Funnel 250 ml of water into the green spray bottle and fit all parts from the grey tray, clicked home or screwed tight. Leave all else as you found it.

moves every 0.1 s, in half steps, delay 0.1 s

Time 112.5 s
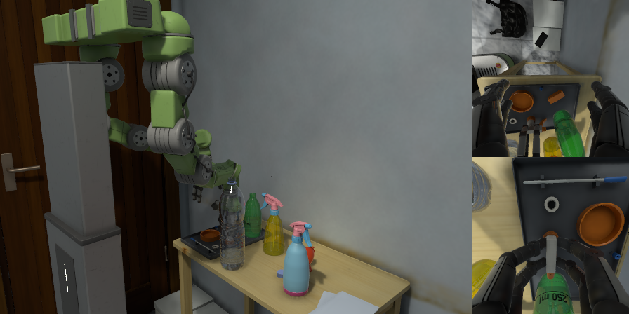C512 R495651597500600500435500576009t518490646i518515646m482513646r482488646e468567528 L471625642511599509575486565126t519574647i518426647m482426646r482574647e406552587

hold
hold
R500480500 Lt499494500i500506500m500506500r500494500
R500458500 Lt499488500i500511500m500512500r500489500
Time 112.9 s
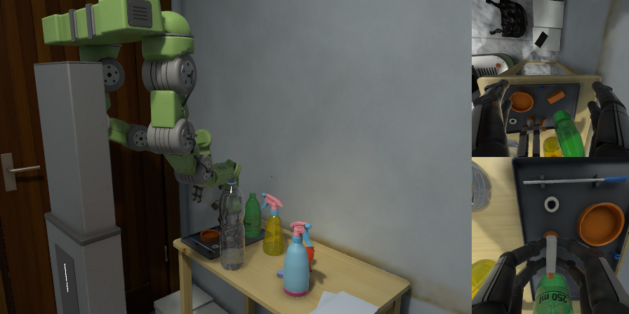C512 R495650597500600500435500576009t518490646i518515646m482513646r482488646e468567528 L471626642511599509575486565126t519574647i518426647m482426647r482574647e406552587

R501438498501500498500 Lt500488500i500511500m500512500r500489500
R506428494502500497500 Lt500491500i500511500m500511500r500490500
R517416494505500496500 Lt500494500i500511500m500511500r500490500
R529406489508500493500 L498500495t500496500i500511500m500511500r500490500
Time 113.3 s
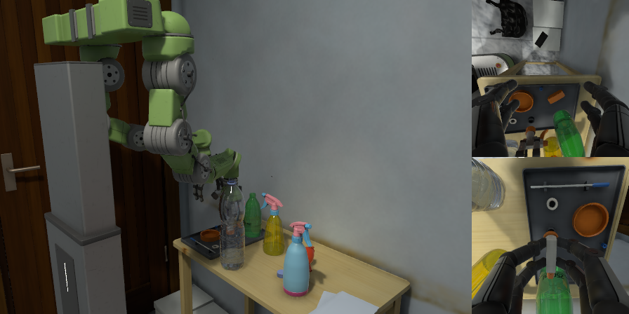C512 R496637597502600502435500576009t518490646i518515646m482513646r482488646e466566525 L471626643511599509575486565103t518559647i518441647m482441647r482560647e406552587

R536400485510502490500 L502508476t500495500i500511500m500511500r500490500
R538398485511502488500 L504520452499500502500t500493499i500511498m500511497r500490499
R537396484511500488500 L505534425496500503500t500492500i500511494m500512493r500490496
R534394484511500488500e500496488 L505544404496500503500t500492500i500512488m500512487r500489491e493504484
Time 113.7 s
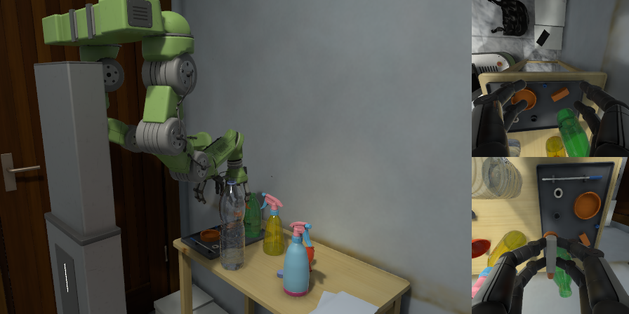C512 R504616594509599510435498576009t518490646i518515646m482513646r482488646e465563519 L472629636510599508575487565081t518552647i518455646m482456645r482547647e405552585

R529394484511500488500e502496492 L503548392499498502500t500492498i500512486m500512487r500487485
R529394484511498488500 L498548389502498501500t500491494i500511490m500511491r500488488
R532394484511498488500 L492548388504500500500t500491491i500510495m500510496r500489493
R537398484510500487500 L487548388504502497500t500490488i500508499m500507499r500491498
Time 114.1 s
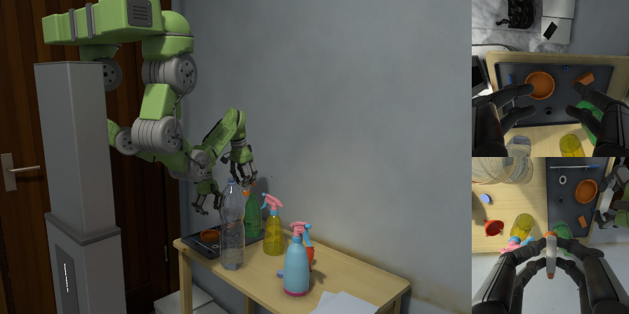C512 R511594592517597519434497575009t518490646i518515646m482513646r482488646e465561516 L472639614508599508574489566054t518541643i518471632m482471631r482531632e401554578

R543400485509500489500t500527485m500464477 L481546391t500489489i500505499r500494499
R548402483509502489500 L475542401t500491493
R550408484509502489500 L478532424499500497500t500493498
R546416487508500490500 L485522446497502496500t500504502i500502499m500502499r500497499
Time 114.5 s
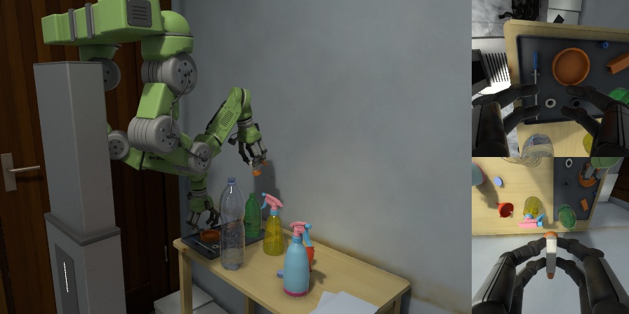C512 R520573588525593526435497576009t519490646i518515646m482513646r482488646e468555517 L468648592509599510575486565035t518528631i518477630m482477631r482524631e393556572

R537434491507500492500 L491512472t500496500i500501500m500501500r500499500
R524454493
R512476495502500497500
L498498499i500499500
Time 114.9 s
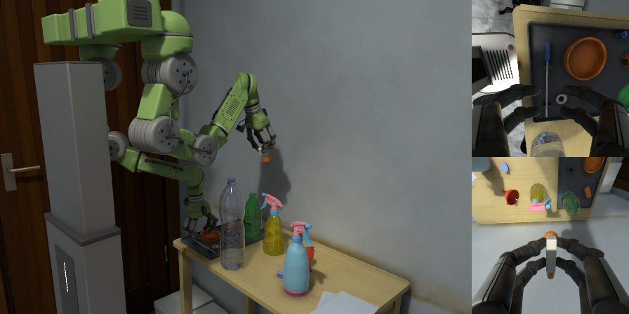C512 R528560587529591530434497575009t519490646i518515646m482513646r482488646e471550520 L467650587511599509575486565030t518524631i518478630m482477631r482522631e391557571

hold
hold
hold
hold
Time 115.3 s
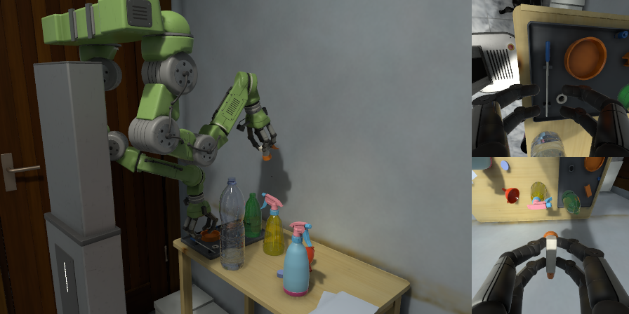C512 R528560587530591530434497575009t519490646i518515646m482513646r482488646e472550520 L467650587511599509575486565030t518523631i518477630m482477631r482522631e390557571

L501500498
hold
hold
hold
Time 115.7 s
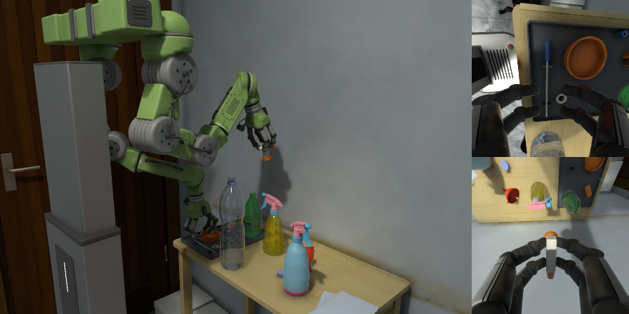C512 R528560587530591530434497575009t519490646i518515646m482513646r482488646e472550520 L467650587511599509575486565030t518523631i518477630m482477631r482522631e391557571

L497520501t500495500i500505500m500505500r500495500
L496542503
Ri499462477m499463476r499535477 L496548503m500505500r500495500
L497544501t500502500i500501500m500501500r500499500
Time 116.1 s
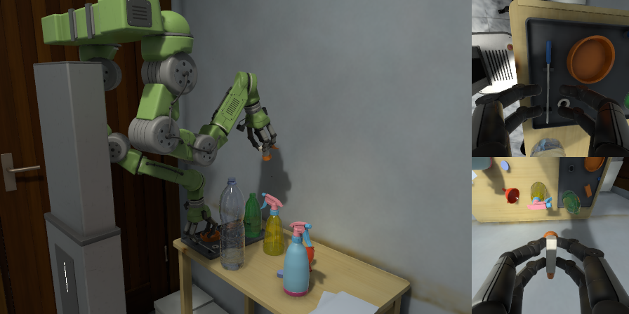C512 R528560587530591530434497575009t519490646i518515646m482513646r482488646e472550520 L467656587510599509575486565022t518518631i518481630m482481631r482519631e392558571

L498534499t500500499i500503499m500504498r500496498
L498524499t500499500i500502500m500501500r500499500
Lt500499499i500502499m500503499r500498499
Lt500496499i500506498m500506498r500494498
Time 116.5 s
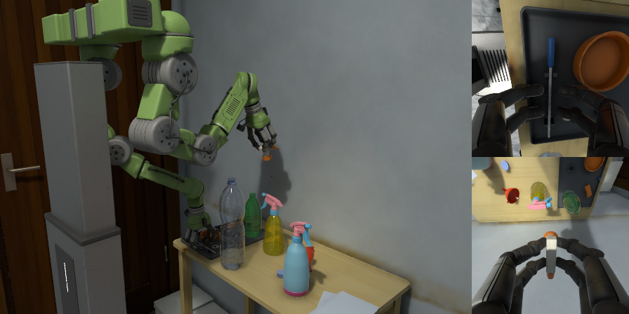C512 R528560587530591530434497575009t519490646i518515646m482513646r482488646e472550520 L467662587510599509575486564019t518518630i518483629m482484630r482516630e395561572

Lt500493497i500510496m500510495r500489495
Li500510496
Lt500500502i500499503m500499503r500501503
Lt500499503i500500505m500500505r500500505
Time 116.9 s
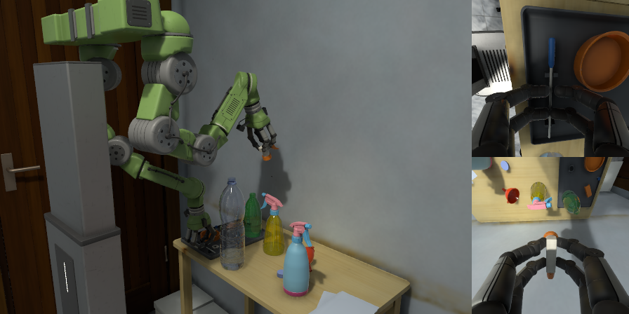C512 R528560587530591530434497575009t519490646i518515646m482513646r482488646e472550520 L467663587510599509575486565004t518512628i518492626m482493626r482507626e395561572

Lt500498502i500500504r500499504
Lt500495501i500503502m500503502r500496501
Lt500495500i500504500m500504500r500496500
Lt500495500i500504500m500504500
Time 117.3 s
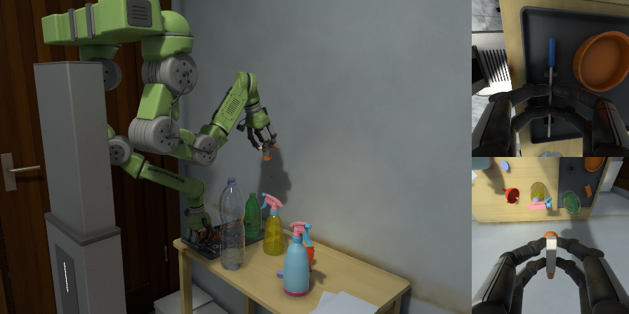C512 R528560587530591530434497575009t519490646i518515646m482513646r482488646e472550520 L467662587510599509575486564001t518509631i518493631m482492631r482507631e395561572

Lt500500499i500501500m500501500r500498499
Lt500497497i500506496m500506496r500492495
Lt500492494i500513491m500513491r500485490
Lt500488492i500519486m500519486r500479484
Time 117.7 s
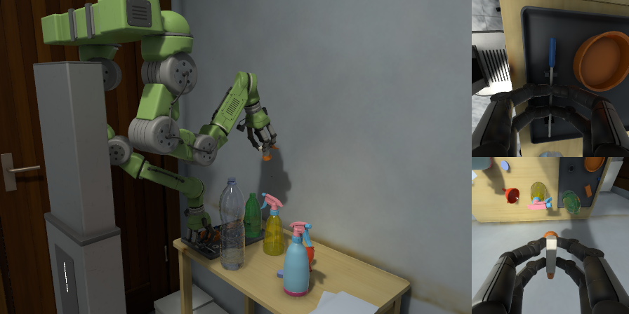C512 R528560587530591530434497575009t519490646i518515646m482513646r482488646e472550520 L467662587511599509575486565000t518507630i518494630m482493630r482508632e395561572

hold
Lt500489493i500517488r500480485
hold
Rt500526486i499462477m499463476r499535477 Lt500494496i500511493m500511493r500487491
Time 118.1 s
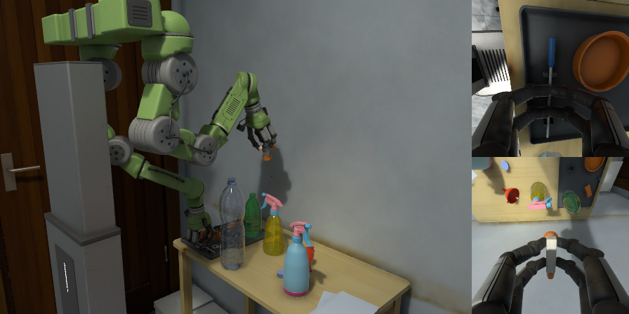C512 R528560587530591530434497575009t519490646i518515646m482513646r482488646e472550520 L467662587511599509575486565000t518506629i518496629m482495629r482506630e395561572

Lt500504500i500498499m500499499r500500498
Lt500510503i500489502m500489502r500510501
Lt500510502i500488502m500489502r500510501
Li500489503m500489503r500508501
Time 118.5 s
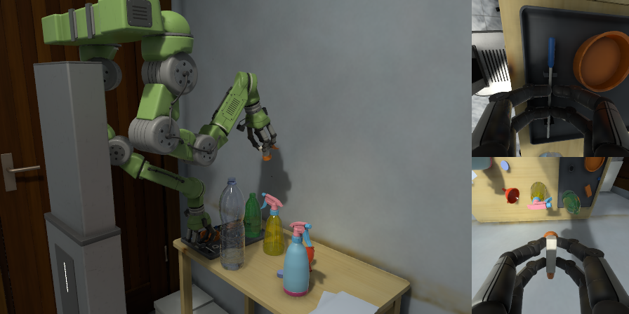C512 R528560587530591530434497575009t519490646i518515646m482513646r482488646e472550520 L467662587511599509575486565005t518512630i518491629m482491629r482510630e395561572

Lt500502500i500492502m500491502
Li500494501
Li500495501m500495501
hold
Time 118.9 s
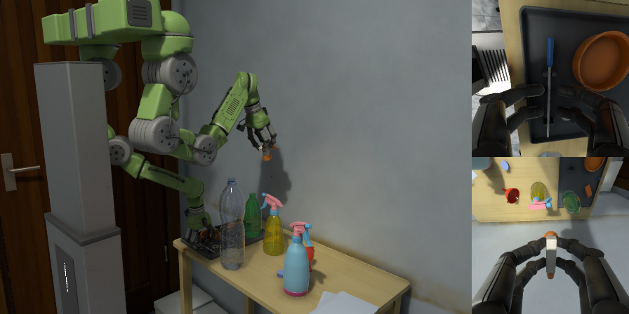C512 R528560587530591530434497575009t519490646i518515646m482513646r482488646e472550520 L467662587511599509575486565017t518516631i518483630m482483630r482516631e395561572

hold
Lm500498501
hold
Li500499502
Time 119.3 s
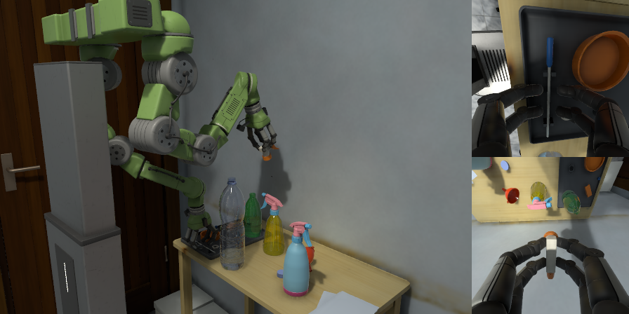C512 R528560587530591530434497575009t519490646i518515646m482513646r482488646e472550520 L467662587510599509575486565019t518516631i518482630m482482630r482516631e395561572

Lm500499502
hold
L497504498i500499501m500500502
L496506500i500499501m500500501
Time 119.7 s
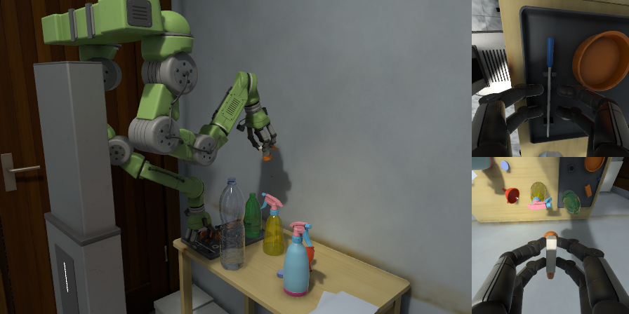C512 R528560587530591530434497575009t519490646i518515646m482513646r482488646e472550520 L467662587510599509575486565018t518516631i518482631m482482631r482516631e395561572

L497508501i500500501
hold
Ri499462477m499463475r499536477 L497510501m500500501
hold
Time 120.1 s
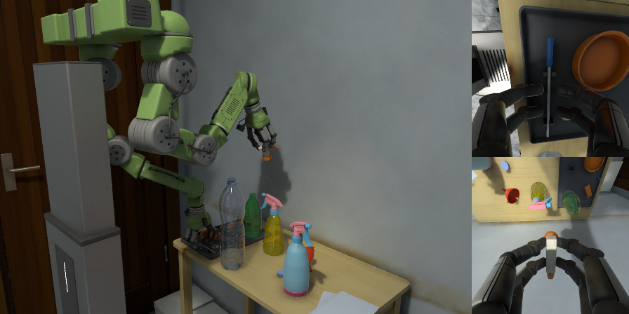C512 R528560587530591530434497575009t519490646i518515646m482513646r482488646e472550520 L467662587510599509575487565017t518516631i518483631m482483631r482516631e395561572

Lm500501501
Li500500501m500501500
Li500500501
L496508500500498500500i500501500
